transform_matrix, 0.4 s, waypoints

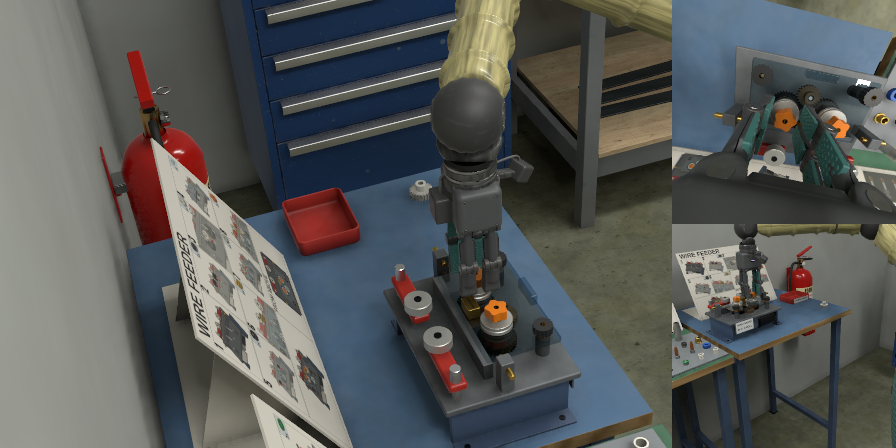R 790 -191 144, 0 0 -100, 38 93 0, 36. Camera 1400 611 1009, -37 -70 -61, -84 54 -11
matrix: -0.927 0.376 0.001 0.790 0.376 0.927 0.003 -0.191 0.000 0.003 -1.000 0.144; gripper: 0.036

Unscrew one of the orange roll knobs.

matrix: -0.320 0.947 0.001 0.790 0.947 0.320 0.003 -0.191 0.002 0.002 -1.000 0.144
